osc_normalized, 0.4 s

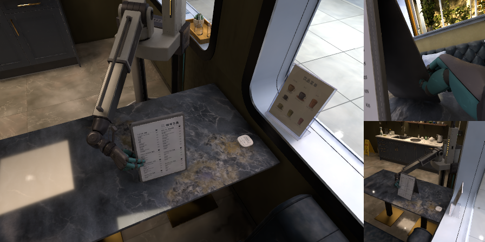R 731 358 122, -38 79 -47, 75 57 34, 0, tips 16 43 119, 24 58 122, 5 58 121, -8 28 65, -17 31 57. Camera 1211 704 1024, -64 -22 -74, -36 93 3

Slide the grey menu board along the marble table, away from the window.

[0.178, -0.011, -0.006, 0.000, 0.000, 0.000, 1.00, 0.000, 0.000, 0.000, 0.000, 0.000, 0.000, 0.000, 0.000, 0.000, 0.000, 0.000, 0.000, 0.000, 0.000, 0.000]
